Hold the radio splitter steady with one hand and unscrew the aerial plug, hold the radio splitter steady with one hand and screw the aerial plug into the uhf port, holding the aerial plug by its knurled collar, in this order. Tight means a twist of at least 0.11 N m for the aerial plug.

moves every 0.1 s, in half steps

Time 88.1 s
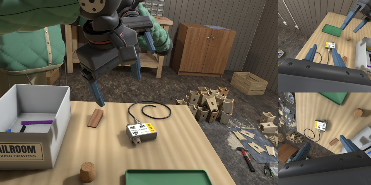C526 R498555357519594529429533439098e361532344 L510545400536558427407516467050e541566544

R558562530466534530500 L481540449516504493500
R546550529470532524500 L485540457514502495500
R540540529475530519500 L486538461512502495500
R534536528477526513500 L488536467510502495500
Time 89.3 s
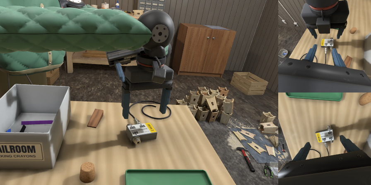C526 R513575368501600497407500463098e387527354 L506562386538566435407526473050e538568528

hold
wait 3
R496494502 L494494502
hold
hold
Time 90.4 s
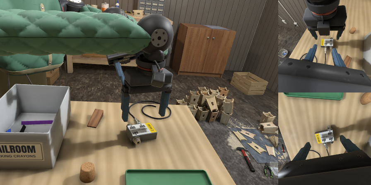C526 R513579368501600497407500463098e386528354 L505562387538566435407526473050e538568528

R498554494
R498552496
R498538500 L498496500
R498526502
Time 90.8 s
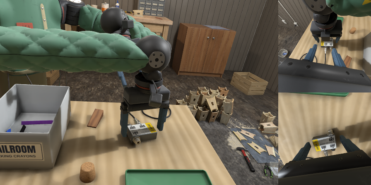C526 R513590367501600497407500463098e386533353 L506562386538566435407526473050e538568528

R498518502
hold
hold
R498496500500502500464
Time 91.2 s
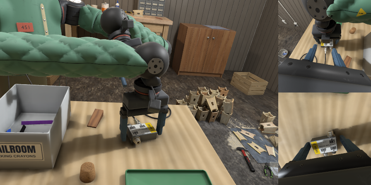C526 R513592367501600497407500463098e386534353 L505562386538566435407526473050e537568528

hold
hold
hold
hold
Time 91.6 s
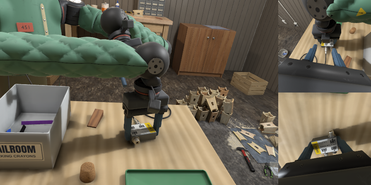C526 R513593367501600497407500464075e386534353 L505562386538566435407526473050e537568528

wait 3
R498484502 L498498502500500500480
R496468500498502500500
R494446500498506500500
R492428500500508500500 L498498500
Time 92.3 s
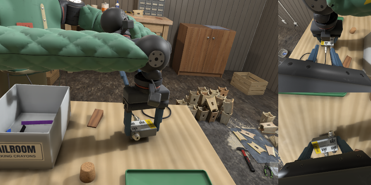C526 R513587366501600496406500466076e386531353 L506562386538566435407526473030e538568528

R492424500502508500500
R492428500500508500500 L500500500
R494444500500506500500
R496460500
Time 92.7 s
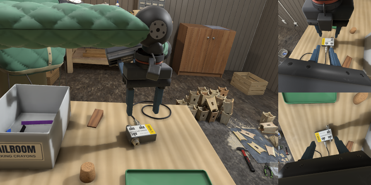C526 R512572366501600496404500471062e385525353 L506562386538566435407526473030e537568528

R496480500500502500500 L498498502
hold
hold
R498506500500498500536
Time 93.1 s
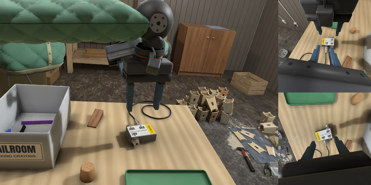C526 R511570366501600496404500472062e385523353 L506563386538566435407526473030e538568528

R500518500
R502534500500496500500
R502546500500494500500
R502558498
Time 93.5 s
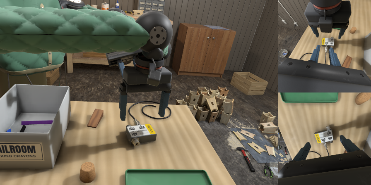C526 R512578366501600497405500469098e385527353 L506563387538566435407526473030e538568528

R502562498500496500500
R500560498
R500544500
R498528500
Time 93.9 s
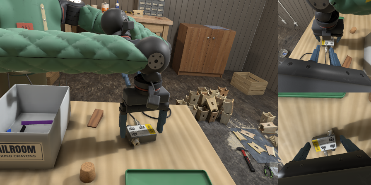C526 R513590365501600497406500467098e386534353 L506563386538566435407526473030e538568528

R498516500
R498506500
hold
hold
R498496502500500500464
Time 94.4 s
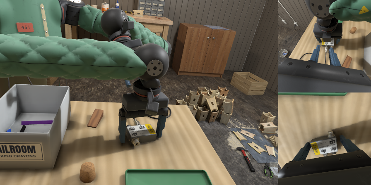C526 R513593365501600497406500467098e386535353 L506563387538566435407526473030e538568528

hold
hold
hold
hold
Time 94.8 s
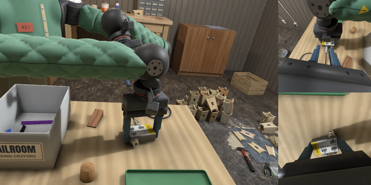C526 R513593365501600497406500467075e386535353 L506563387538566435407526473030e538568528

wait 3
R498488502
R498478502 L498498500
R498460500 L498498498500498500500
R498446500 L498498498500496500500
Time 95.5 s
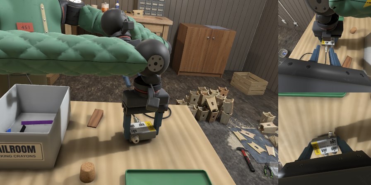C526 R513589365501600497406500467075e386533353 L506563386538566435408526472030e537569527

R498438502 L498496498500496500500
R498438502 L498496498500496500500
R498438502 L498498496500496500500
R500442502 L498498496
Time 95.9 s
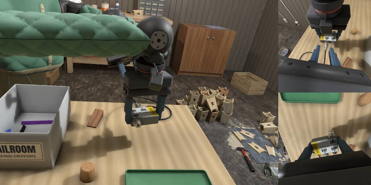C526 R513576365501600497406500467075e386527353 L506563385540566436408526469030e537568526

R500458502 L498498498500498500500
R498470500
R498484500
hold
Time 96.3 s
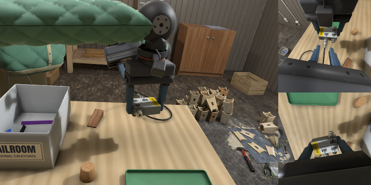C526 R513570365501600496406500467075e386524354 L506563385540566437409526468030e537568525

hold
hold
hold
hold
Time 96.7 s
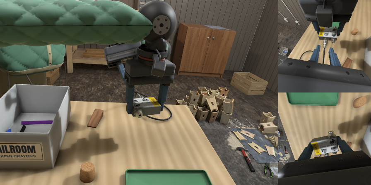C526 R513571365501600497406500467075e386524354 L506563385540566437409526468030e537568525

hold
L505506490
L509518479498500498500
L512524475
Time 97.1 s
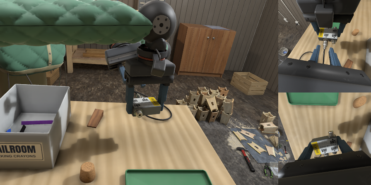C526 R513571365501600496406500467075e386524354 L507565382541566436409526468030e536569524

L513522479
L511516483
L507512486
L502506492
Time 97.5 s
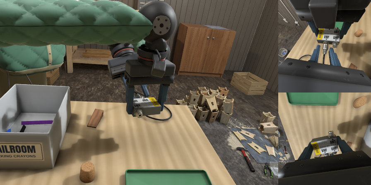C526 R513571365501600497406500467075e386524354 L510570378541565436409526468030e535571523

hold
L498496500
L498496500500500500478
hold
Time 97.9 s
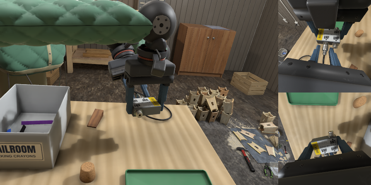C526 R513571365501600497406500467075e386524354 L510570378541565436409526468030e535571523

hold
hold
hold
hold
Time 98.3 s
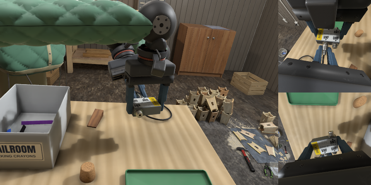C526 R513571365501600497405500467075e386524354 L510570378541566436409526468017e535571523

L498496502491500523500
L496498500481500549500
L496498502476500569500
R498496504 L494496502473498577500e478586533
